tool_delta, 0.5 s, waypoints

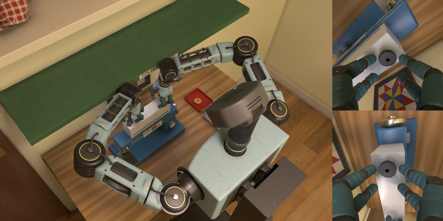R -27 1073 827, -17 98 7, 57 15 -81, 35, tips 19 -25 131, 19 26 131, -19 25 131, -19 -25 131. L -154 1072 735, -10 98 20, -100 -10 -1, 35, tips 18 26 131, 19 -26 131, -19 -25 131, -19 25 131. Base. Camera 1349, 0 81 58, 100 0 0

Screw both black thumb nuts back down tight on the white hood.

R506514502492500402501t500499500i500500500m500499500r500501500 L506513501492500401500t500500500i500500500m500500500r500499499 B500500500
